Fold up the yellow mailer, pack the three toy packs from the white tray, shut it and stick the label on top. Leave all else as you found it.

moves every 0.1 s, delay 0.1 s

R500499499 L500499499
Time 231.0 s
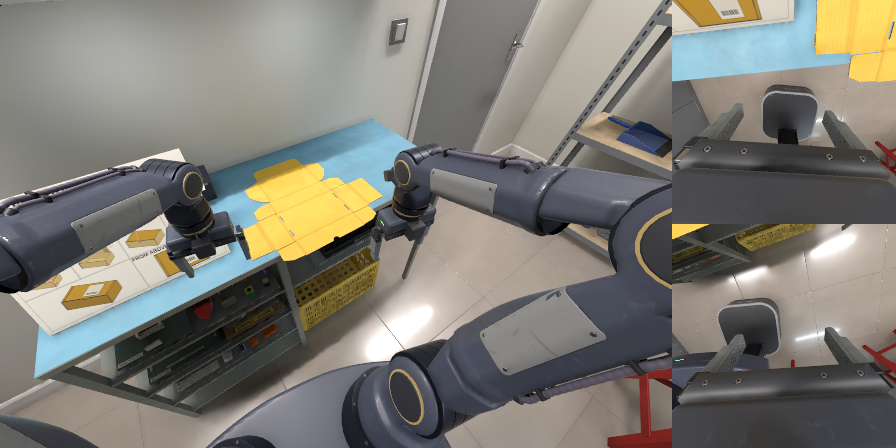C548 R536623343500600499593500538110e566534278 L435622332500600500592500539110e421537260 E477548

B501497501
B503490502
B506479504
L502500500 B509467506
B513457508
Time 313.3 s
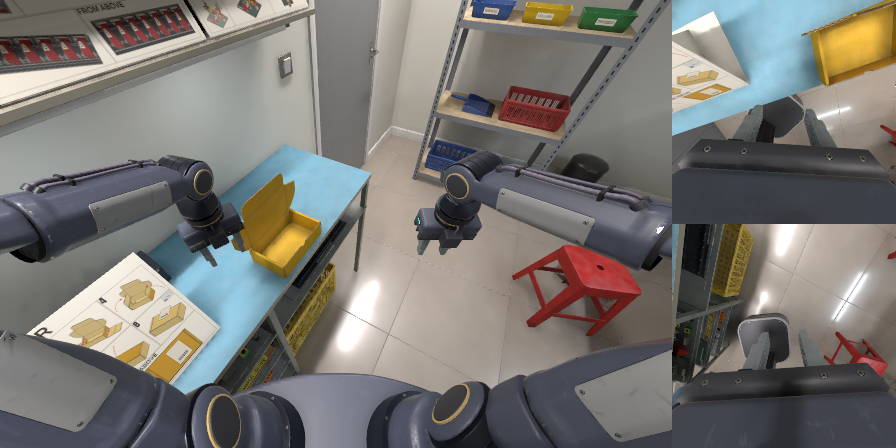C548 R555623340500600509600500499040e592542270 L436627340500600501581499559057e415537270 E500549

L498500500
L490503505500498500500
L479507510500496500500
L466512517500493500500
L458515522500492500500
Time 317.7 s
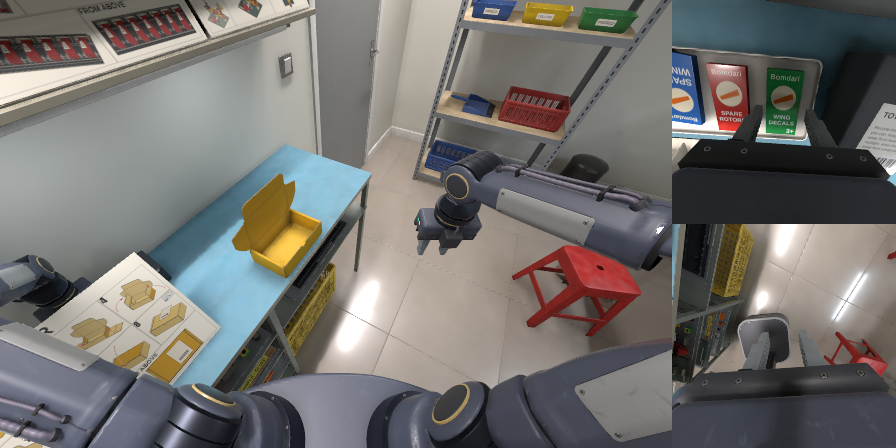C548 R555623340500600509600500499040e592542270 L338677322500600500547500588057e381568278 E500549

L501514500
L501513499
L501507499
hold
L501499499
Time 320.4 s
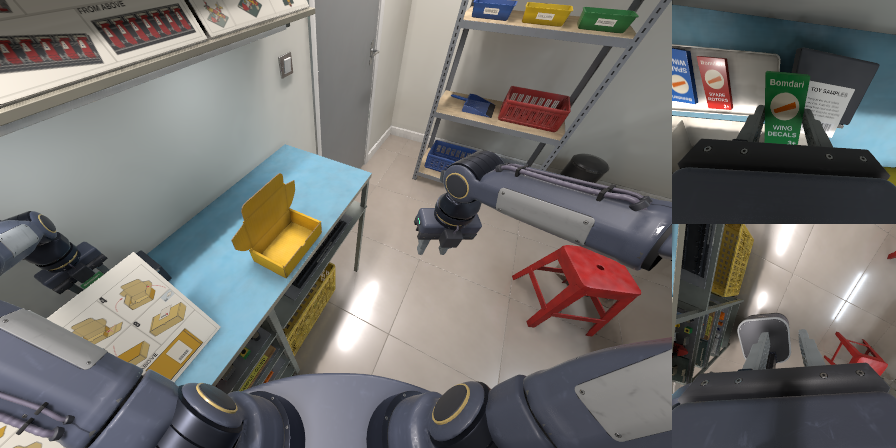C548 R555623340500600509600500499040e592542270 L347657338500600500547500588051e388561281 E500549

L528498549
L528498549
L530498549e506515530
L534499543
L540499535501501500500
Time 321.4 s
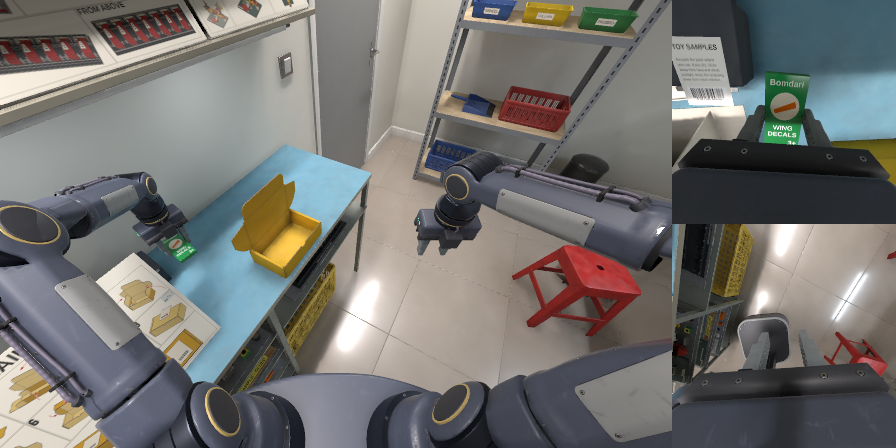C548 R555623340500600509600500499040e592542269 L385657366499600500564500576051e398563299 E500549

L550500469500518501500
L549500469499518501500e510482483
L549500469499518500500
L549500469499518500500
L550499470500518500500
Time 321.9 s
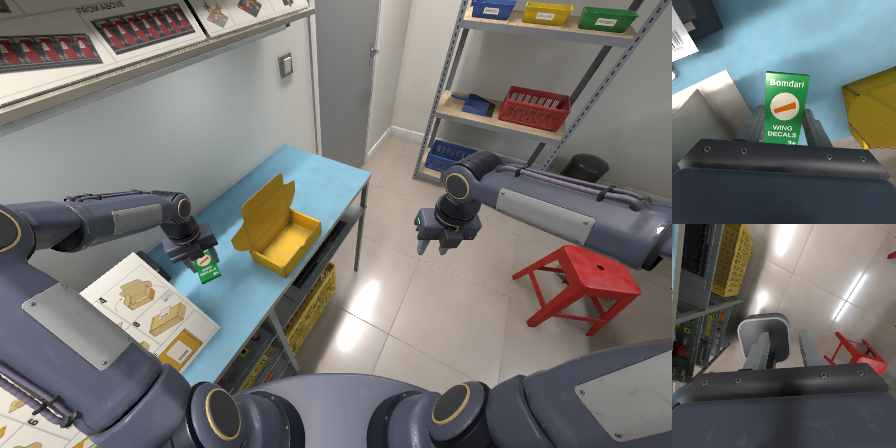C548 R555623340500600509600500499040e592542269 L410657351498600501585502552051e404551290 E500549

L551500472500517500500
L552500473499518500500
L550500479499518501500
L548500486500519501500
L542501503500520500500
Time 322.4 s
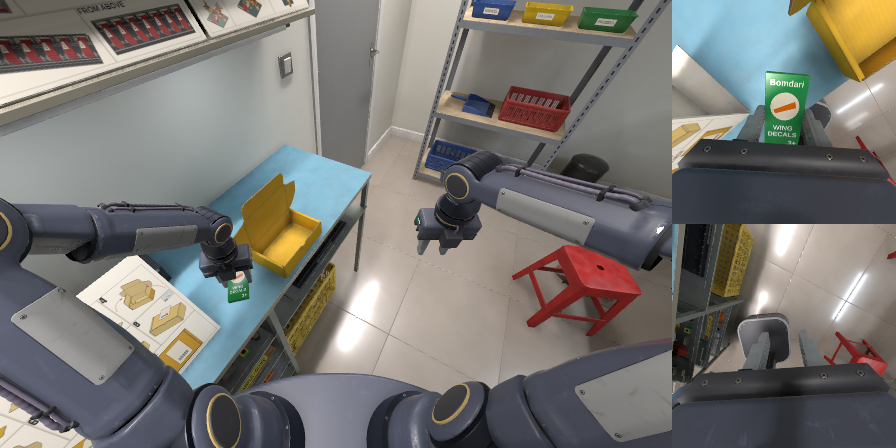C548 R555623340500600509600500499040e592542270 L436657339496600501597503522051e411545287 E500549

L536501520499520500500e504514530
L528501538499519500500e503521537
L520500548500518501500e505524538
L516500553501518501500
L516500554501518501500
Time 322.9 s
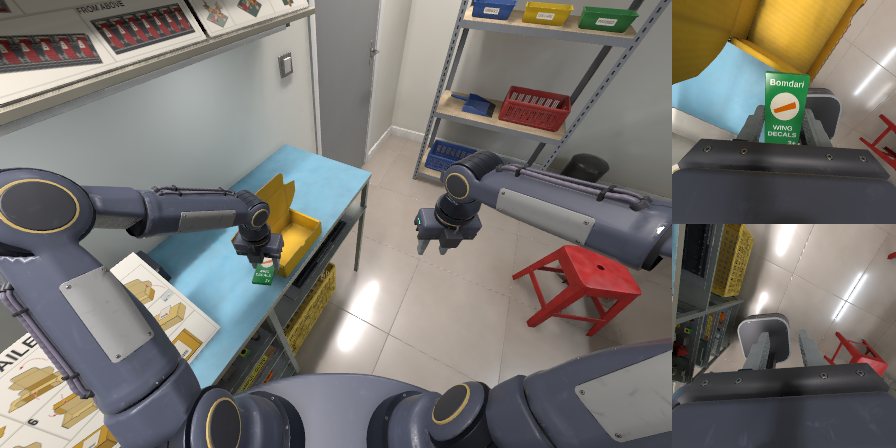C548 R555623340500600509600500499040e592542269 L451658354496600501599504488051e414552301 E500549

L516500554500518500500
L516500554500518500500
L515502553501517501500
L514506549501516501500
L510515532501511501500
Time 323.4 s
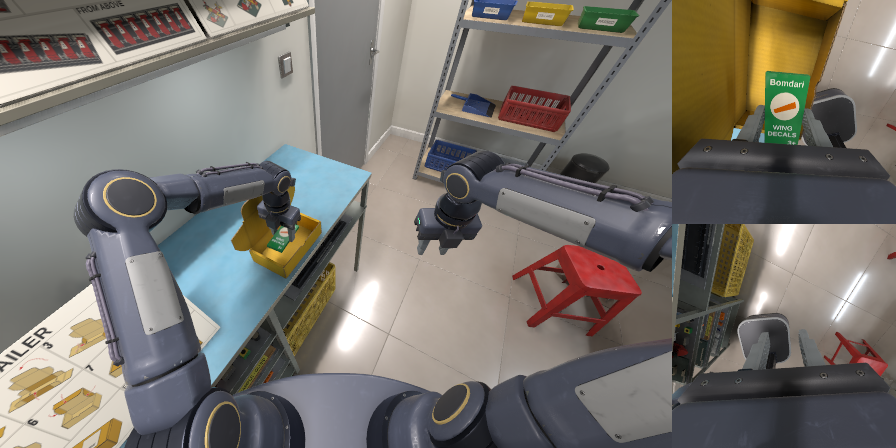C548 R555623340500600509600500499040e592542269 L460658382496600502590505457051e421567319 E500549

L504523513e505522515
L500517502e499513507
Le499506503
L500499499
hold
hold
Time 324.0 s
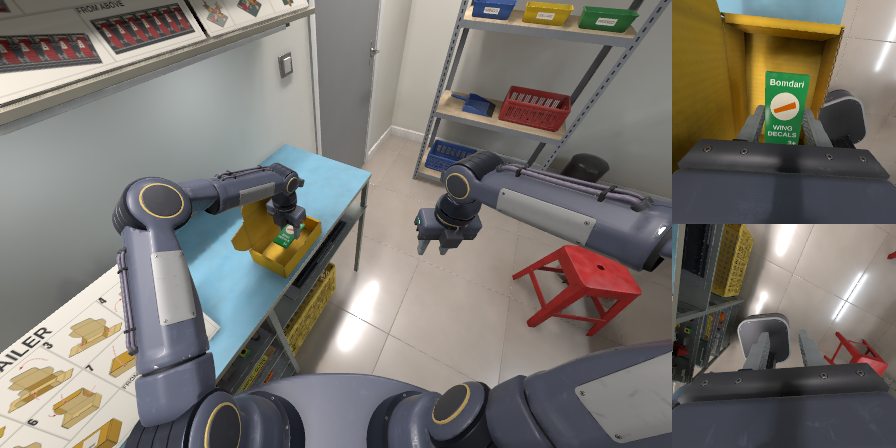C548 R555622340500600509600500499040e591541269 L461665388495600503587506452051e425575326 E500549

hold
L499500499
L498500498
hold
L499499499
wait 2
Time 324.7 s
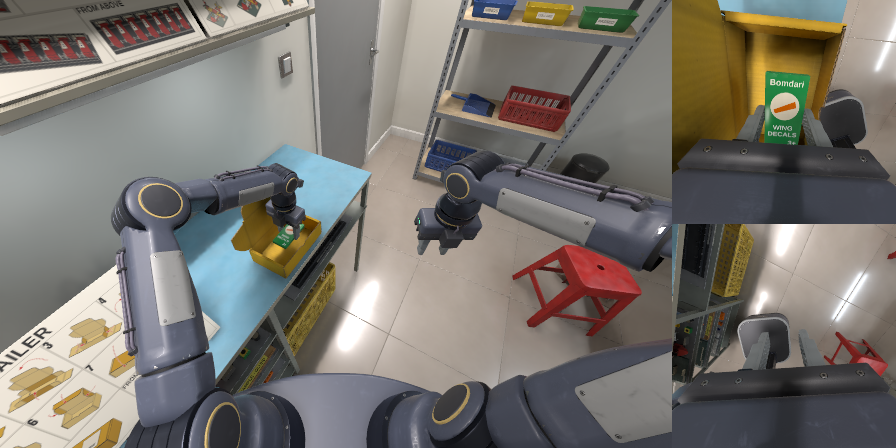C548 R555623340500600509600500499040e592541269 L461666388495600503587506452051e424575326 E500549

L500515499500501500500
L501530498
L501536498
L500531499500501500500
L500524499
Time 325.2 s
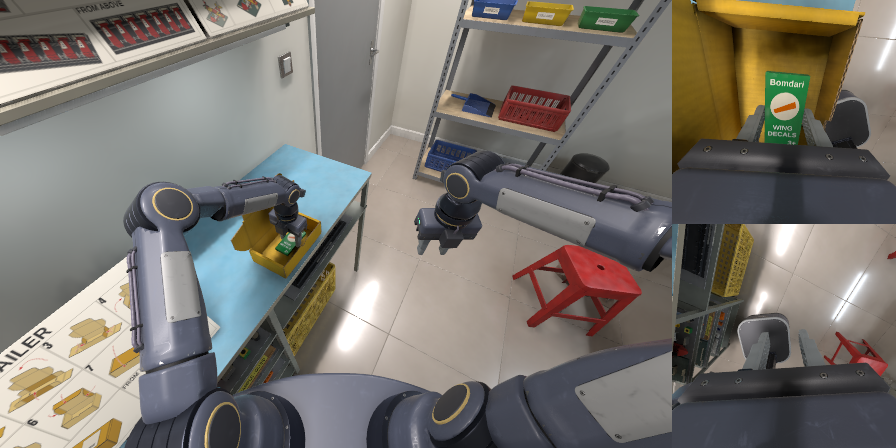C548 R555623340500600509600500499040e592541269 L461677388495600503587506451051e425580329 E500549

L499517499500500500513
L499509499
hold
hold
hold
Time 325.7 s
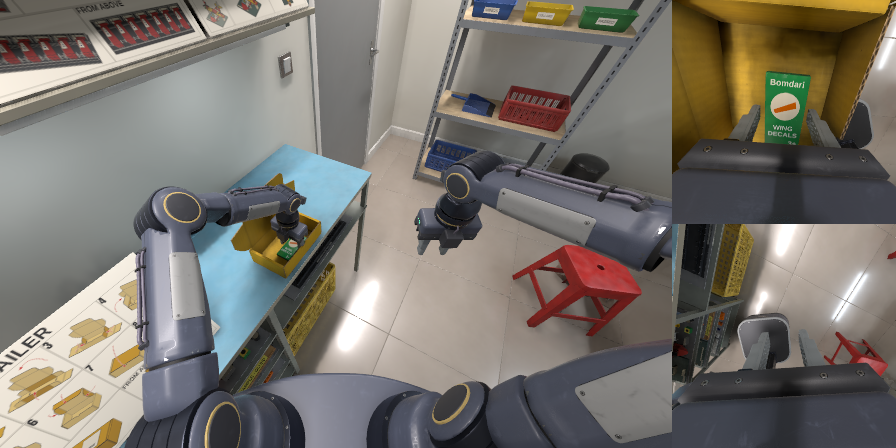C548 R555623340500600509600500499040e592541269 L461683388495600503587506450064e426584331 E500549

hold
L500483499
L500467498
L499454495
L497451488500499500500e490472483
L493459475500493499500
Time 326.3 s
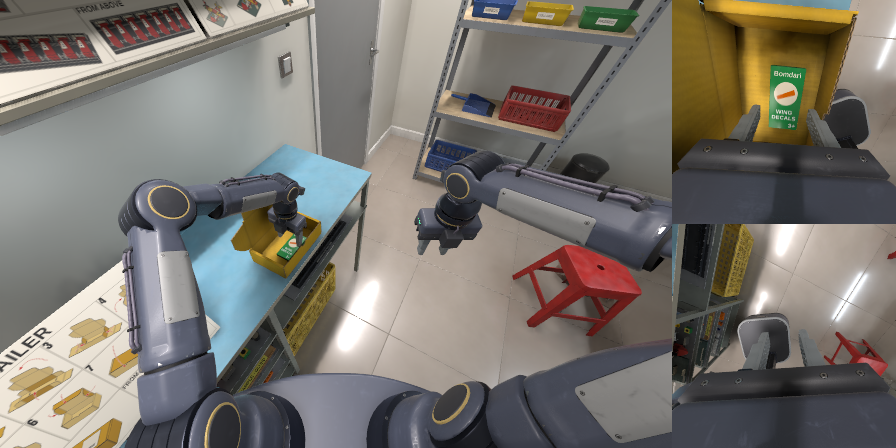C548 R555623340500600509600500499040e591541269 L461670387495600503587506451064e425578328 E500549

L488475462500486499500
L485487452500482499500
L484493448500482499500
L483495446500483499500
L483495446499483499500
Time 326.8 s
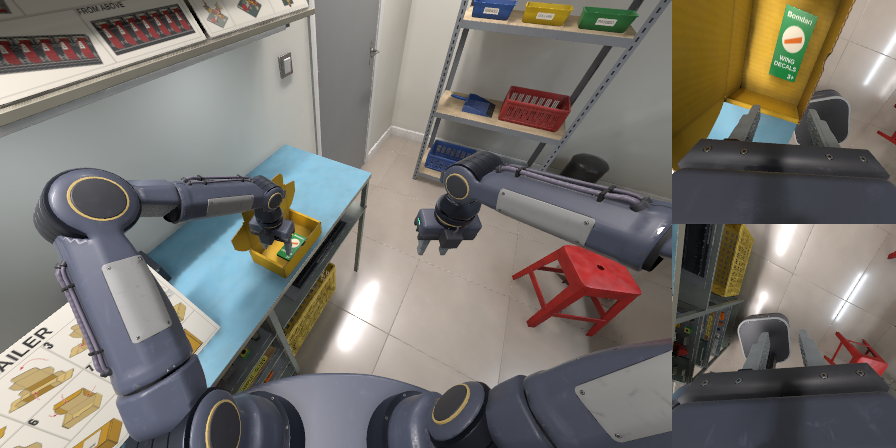C548 R555623340500600509600500499040e592542269 L454660365496600503597505474064e417561313 E500549

L483496446499482499500e490476465
L482496447500482500496e491478464
L478496455500481500500e493481464
L472496465500481499500
L464497483500481499500
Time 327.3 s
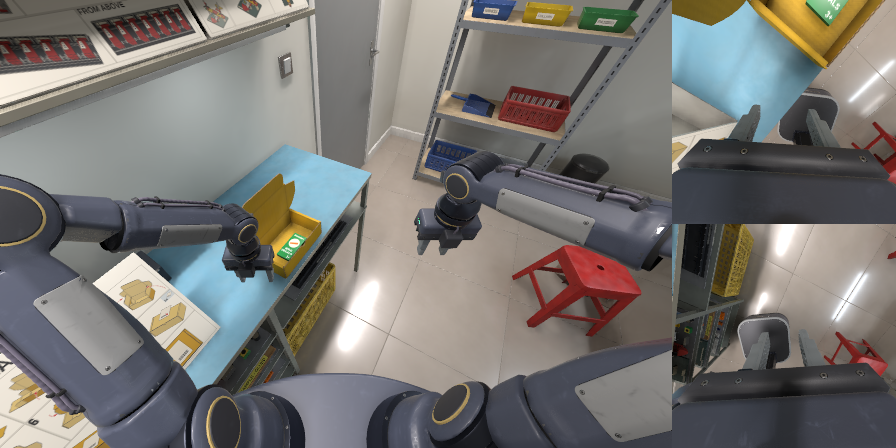C548 R555623340500600509600500499040e592542269 L443658339497600502599503510060e412546290 E500549

L458497499500481499500
L454498514500481499500
L451498522500482499500
L450499526500482500500
L451499527500482500500
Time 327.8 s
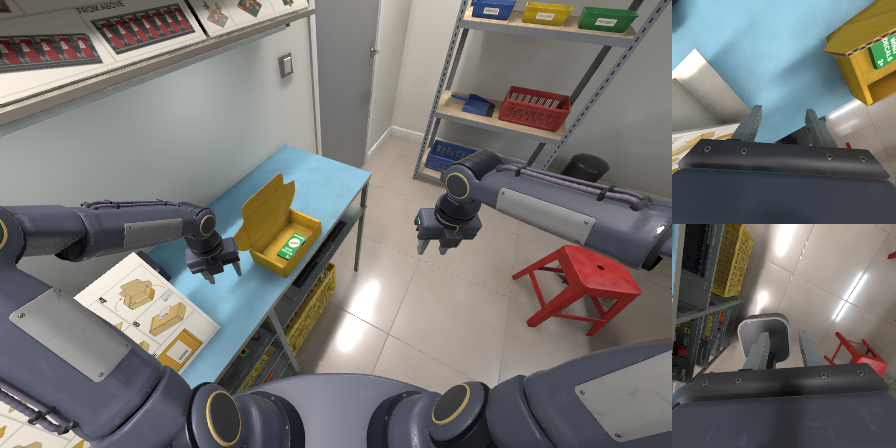C548 R555623340500600509600500499040e592542269 L422657345498600501592502539060e408546286 E500549

L453499527500483500500
L453499528500483499500e485518514
L453499529500483500500e485520515
L453499529501482500500
L454499529501482500500
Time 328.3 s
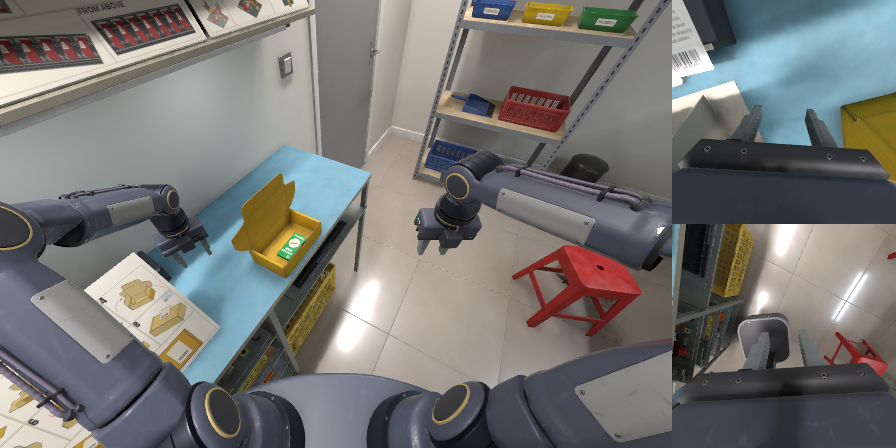C548 R555623340500600509600500499040e592542269 L395657361499600500573501568060e400557294 E500549

L454499527501482500500
L454499522501482500500
L453499513501482500500
L454499496500487500500
L455499479500493500500
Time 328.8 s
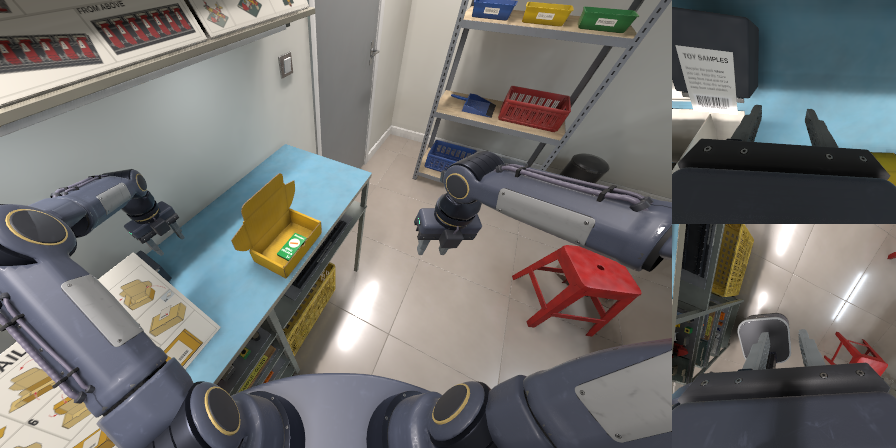C548 R555623340500600509600500499040e592542269 L373657370500600500551500586060e396566301 E500549

L462499465
L468498455
L472499451
L473499451e491489469
L473500450e491491469
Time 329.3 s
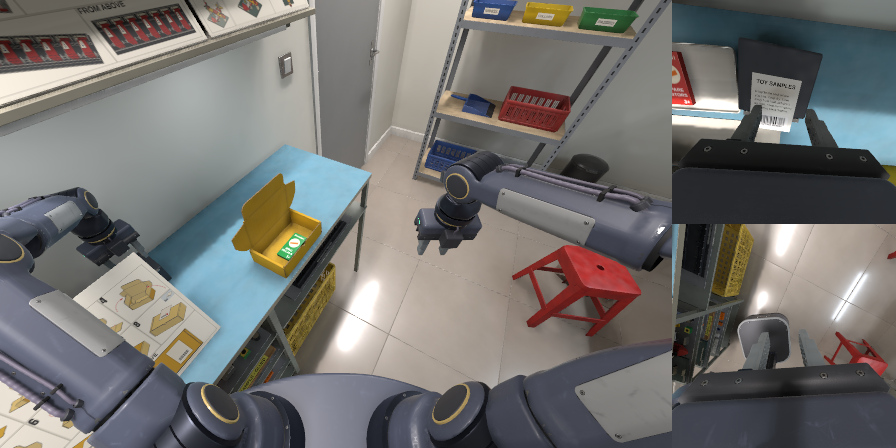C548 R555623340500600509600500499040e592542269 L355657351500600500548500588060e391564291 E500549

L473499450
L473499450
L473499450
L474500450
L473500451
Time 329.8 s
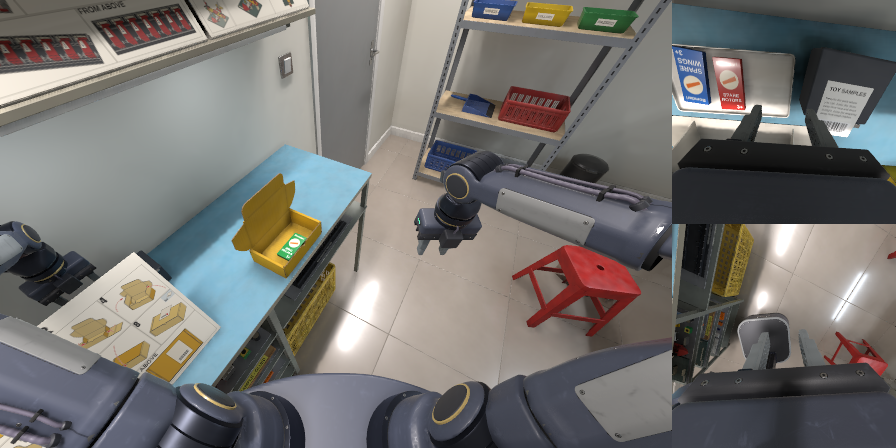C548 R555623340500600509600500499040e592542270 L341657326500600500548500588060e388560277 E500549

L474506453
L476513456
L483520468
L490521481
L496514491
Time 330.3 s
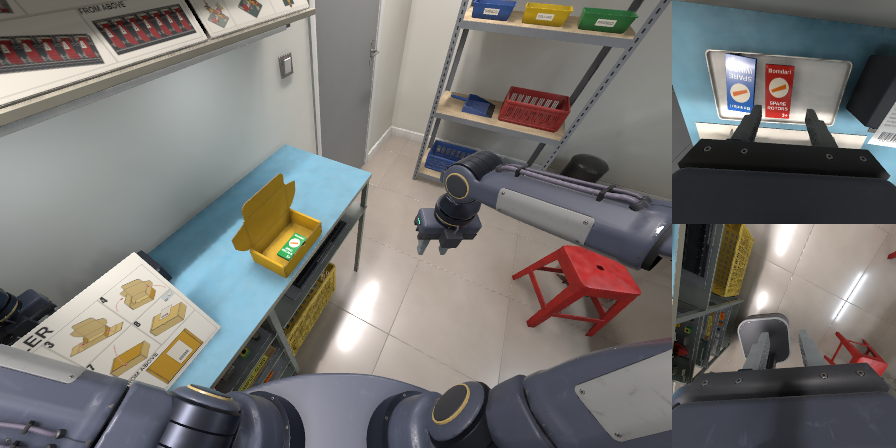C548 R555623340500600509600500499040e592542270 L329664306500600500548500588060e384561269 E500549

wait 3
L501499499
hold
L502499499
hold
hold
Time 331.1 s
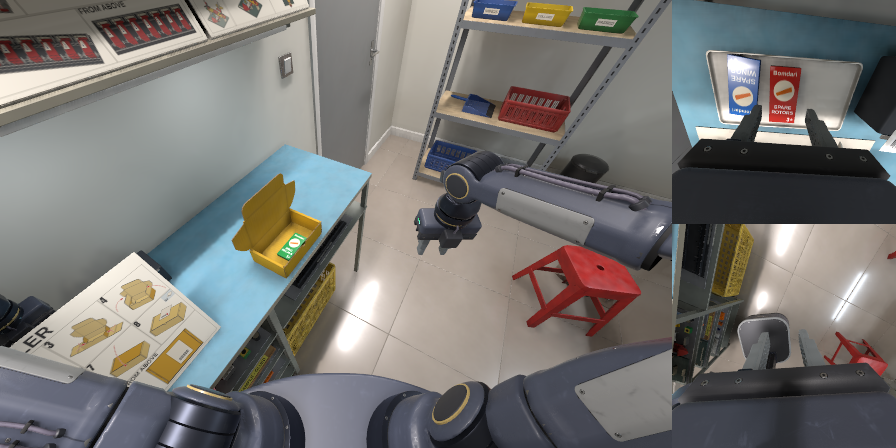C548 R555623340500600509600500499040e592542270 L329666304500600500548500588060e383563268 E500549

hold
L501511499
L500523499500499500500
L500528499
L500523499e491514500
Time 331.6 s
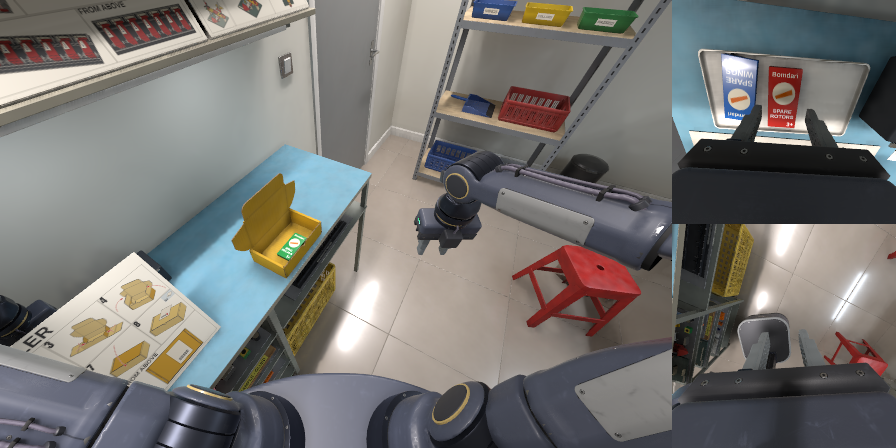C548 R555623340500600509600500499040e592542270 L329674304500600500547500588060e380567269 E500549

L501519499
L501516499
L501515499
L501512499
L501507499
